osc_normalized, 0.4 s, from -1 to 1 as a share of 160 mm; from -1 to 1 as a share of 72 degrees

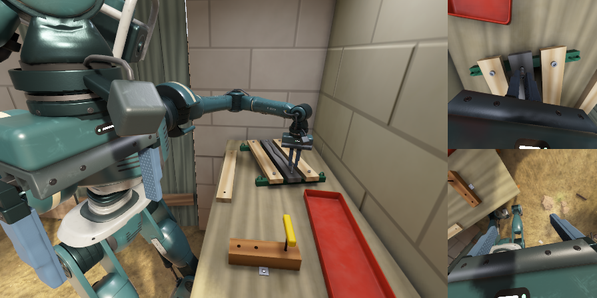R 320 -252 1161, 0 0 -100, 0 -100 0, 110. L 436 452 916, -1 1 -100, -99 -15 0, 12. Base. Camera 496 -360 1322, -38 83 -41, 91 42 0

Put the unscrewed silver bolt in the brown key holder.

[0.000, 0.000, 0.000, 0.000, 0.000, 0.000, -1.00, -0.023, -0.462, 0.154, -0.005, 0.004, -0.430, 1.00, 0.000, 0.000, 0.000]
